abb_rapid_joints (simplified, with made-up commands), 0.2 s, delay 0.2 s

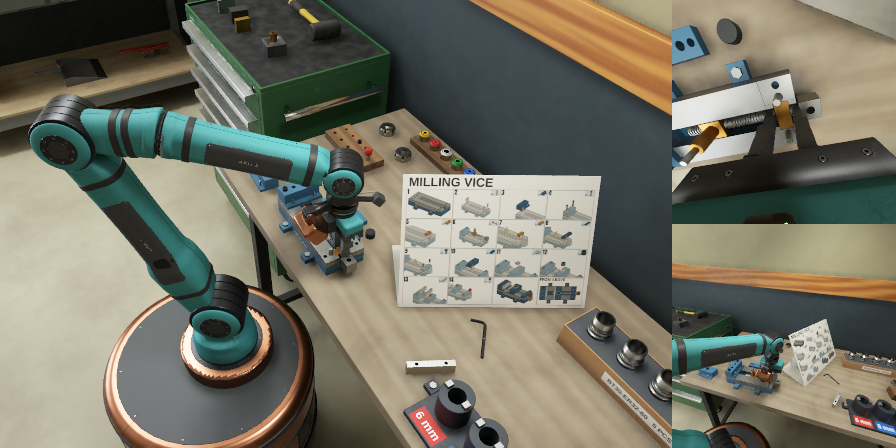R joints 31 -26 131 0 76 150, 334 -162 876, -1 0 -100, -1 -100 0, 25. Camera -142 -941 1842, 36 62 -70, 87 -50 1
MoveAbsJ [30.6,-26.4,130.9,-0.1,75.9,150.2], v10, fine, tool0;
g_MoveTo 24.8;

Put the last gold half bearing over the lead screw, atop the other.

MoveAbsJ [30.4,-26.6,130.0,-0.1,77.0,149.4], v20, fine, tool0;
g_MoveTo 33.5;
